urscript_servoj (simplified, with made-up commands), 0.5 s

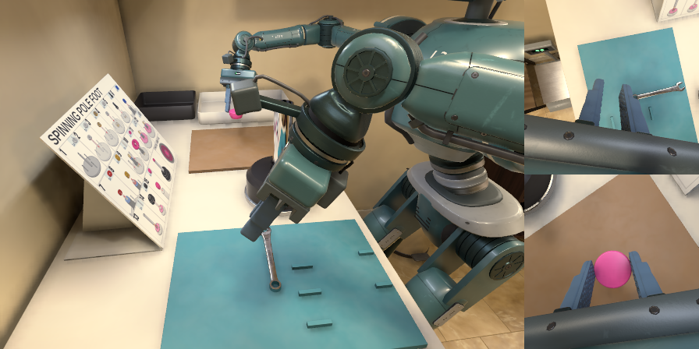R joints 110 82 -114 94 -61 70 -64, 447 -399 130, 18 46 -87, 94 -35 1, 44. L joints 123 72 -109 115 -85 68 17, 477 289 235, 45 -21 -87, -44 -90 -1, 21. Torso joints 364. Base. Camera 517 580 477, -14 -85 -52, -99 16 0
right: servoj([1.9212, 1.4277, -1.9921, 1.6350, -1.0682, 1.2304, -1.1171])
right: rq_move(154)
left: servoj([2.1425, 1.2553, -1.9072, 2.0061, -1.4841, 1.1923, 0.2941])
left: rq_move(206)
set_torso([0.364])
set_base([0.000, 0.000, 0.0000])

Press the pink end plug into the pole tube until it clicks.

right: servoj([2.1081, 1.4338, -1.9675, 1.9793, -1.1212, 1.2596, -0.7151])
right: rq_move(177)
left: servoj([2.1400, 1.2565, -1.9089, 2.0080, -1.4874, 1.1888, 0.2950])
set_torso([0.366])
